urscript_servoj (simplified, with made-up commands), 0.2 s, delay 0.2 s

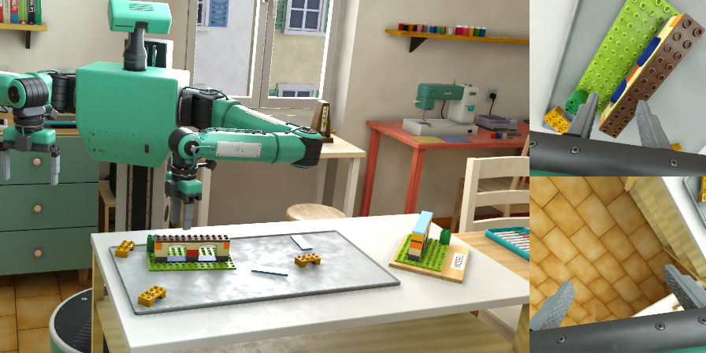R joints 102 25 -91 86 -80 94 -119, 633 -87 1000, 0 1 -100, 0 100 1, 110. L joints 83 55 -80 111 87 -95 7, 543 275 895, 0 0 -100, 75 66 1, 46. Torso joints 539. Base. Camera 2073 570 1514, -95 -6 -29, -9 99 9
right: servoj([1.7817, 0.4393, -1.5888, 1.4999, -1.3890, 1.6465, -2.0745])
right: rq_move(0)
left: servoj([1.4488, 0.9602, -1.3981, 1.9431, 1.5225, -1.6637, 0.1290])
left: rq_move(149)
set_torso([0.539])
set_base([0.000, 0.000, 0.0000])

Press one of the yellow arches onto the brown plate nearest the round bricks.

right: servoj([1.7797, 0.4403, -1.5897, 1.5023, -1.3906, 1.6440, -2.0734])
left: servoj([1.4533, 0.8140, -1.4152, 1.9368, 1.5129, -1.6663, 0.5651])
set_torso([0.540])
set_base([0.000, 0.000, 0.0002])
